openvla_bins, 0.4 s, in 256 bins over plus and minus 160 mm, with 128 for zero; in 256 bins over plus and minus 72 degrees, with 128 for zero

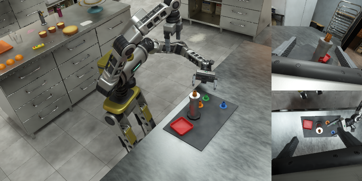R 190 -240 1289, 12 75 65, 51 -61 61, 110. L 395 -27 1475, -26 63 -73, -96 -19 18, 110. Base. Camera 1157, -12 -75 -65

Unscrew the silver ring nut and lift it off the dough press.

128 128 128 128 128 128 255 118 143 141 134 143 123 255 128 128 128
